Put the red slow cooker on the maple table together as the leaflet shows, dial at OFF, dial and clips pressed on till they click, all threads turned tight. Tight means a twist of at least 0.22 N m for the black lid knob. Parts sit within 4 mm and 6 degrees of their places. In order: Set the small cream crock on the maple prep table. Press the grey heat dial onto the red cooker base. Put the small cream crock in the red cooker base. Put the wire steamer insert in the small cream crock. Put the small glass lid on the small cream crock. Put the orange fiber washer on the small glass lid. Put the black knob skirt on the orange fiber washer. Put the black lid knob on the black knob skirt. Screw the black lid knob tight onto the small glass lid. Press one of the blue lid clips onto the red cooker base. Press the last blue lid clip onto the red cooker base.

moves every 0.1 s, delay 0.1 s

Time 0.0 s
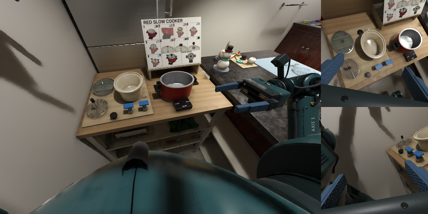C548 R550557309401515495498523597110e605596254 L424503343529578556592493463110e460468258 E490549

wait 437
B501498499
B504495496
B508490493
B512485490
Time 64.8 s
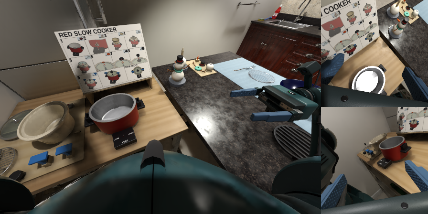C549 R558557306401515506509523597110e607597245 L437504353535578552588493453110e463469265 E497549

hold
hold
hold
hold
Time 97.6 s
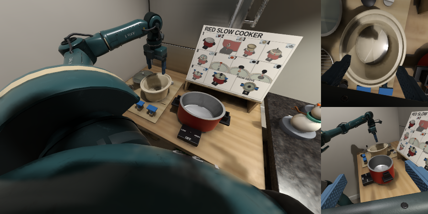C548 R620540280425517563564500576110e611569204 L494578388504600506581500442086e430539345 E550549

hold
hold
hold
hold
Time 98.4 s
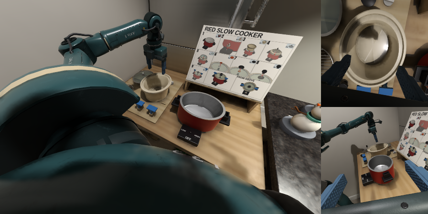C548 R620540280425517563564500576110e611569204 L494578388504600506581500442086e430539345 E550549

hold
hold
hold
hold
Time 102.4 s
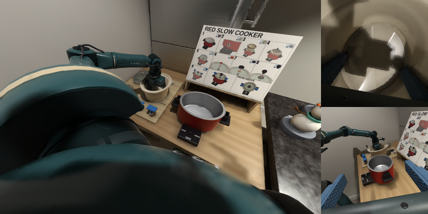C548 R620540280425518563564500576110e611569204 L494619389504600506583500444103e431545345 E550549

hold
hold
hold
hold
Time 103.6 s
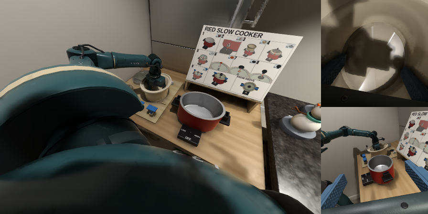C548 R620540280425518563564500576110e611569204 L494619389504600506583500444103e431545345 E550549

hold
hold
hold
hold
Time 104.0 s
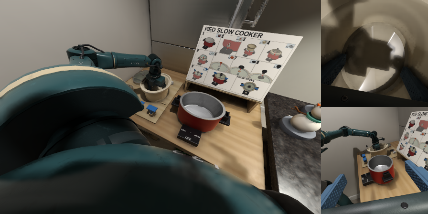C548 R620540280425518563564500576110e611569204 L494619389504600506583500444103e431545345 E550549

hold
hold
hold
hold
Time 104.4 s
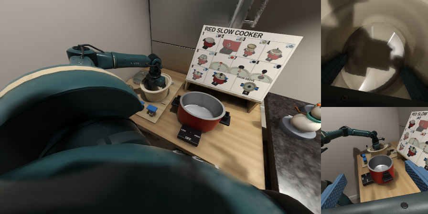C548 R620540280425518563564500576110e611569204 L494619389504600506583500444103e431545345 E550549

hold
hold
hold
hold
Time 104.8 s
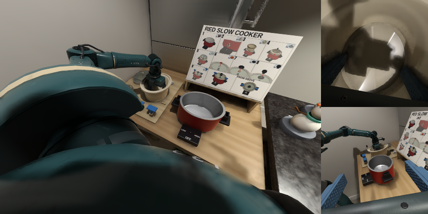C548 R620540280425518563564500576110e611569204 L494619389504600506583500444103e431545345 E550549

hold
hold
hold
hold
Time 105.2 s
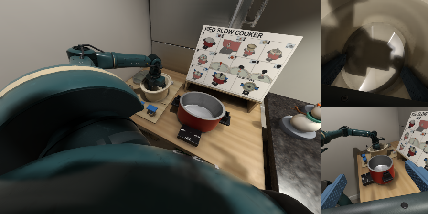C548 R620540280425518563564500576110e611569204 L494619389504600506583500444103e431545345 E550549

hold
hold
hold
hold
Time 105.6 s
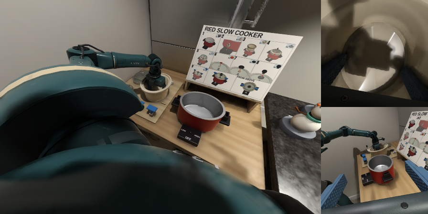C548 R620540280425518563564500576110e611569204 L494619389504600506583500444103e431545345 E550549

hold
hold
hold
hold
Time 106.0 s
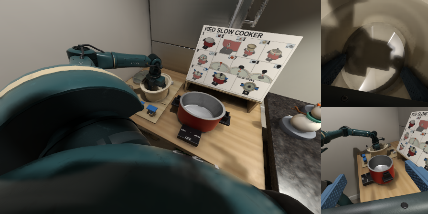C548 R620540280425518563564500576110e611569204 L494619389504600506583500444103e431545345 E550549

hold
hold
hold
hold
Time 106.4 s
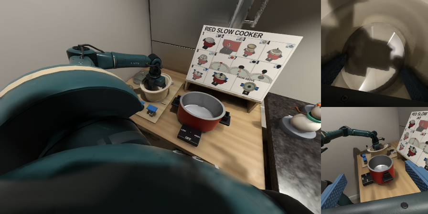C548 R620540280425518563564500576110e611569204 L494619389504600506583500444103e431545345 E550549

hold
hold
hold
hold
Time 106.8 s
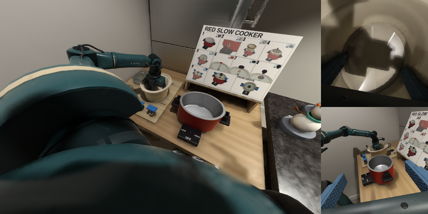C548 R620540280425518563564500576110e611569204 L494619389504600506583500444103e431545345 E550549

hold
hold
hold
hold
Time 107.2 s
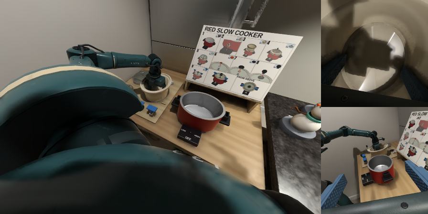C548 R620540280425518563564500576110e611569204 L494619389504600506583500444103e431545345 E550549

hold
hold
hold
hold
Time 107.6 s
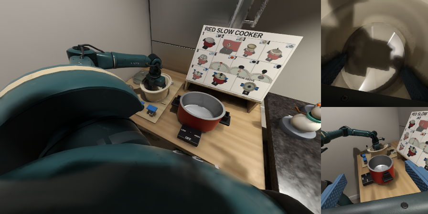C548 R620540280425518563564500576110e611569204 L494619389504600506583500444103e431545345 E550549

hold
hold
L500500500
hold
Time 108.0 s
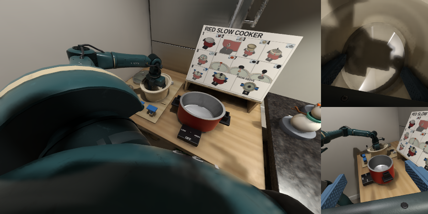C548 R620540280425517563564500576110e611569204 L494619389504600506583500444103e431545345 E550549

hold
hold
hold
hold
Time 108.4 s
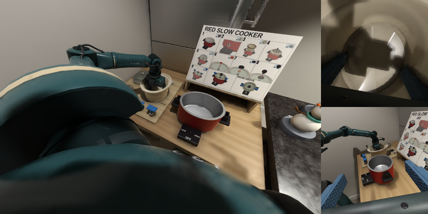C548 R620540280425517563564500576110e611569204 L494619389504600506583500444103e431545345 E550549

hold
hold
hold
hold
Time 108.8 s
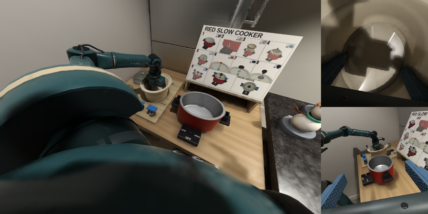C548 R620540280425517563564500576110e611569204 L494619389504600506583500444103e431545345 E550549

hold
hold
hold
hold
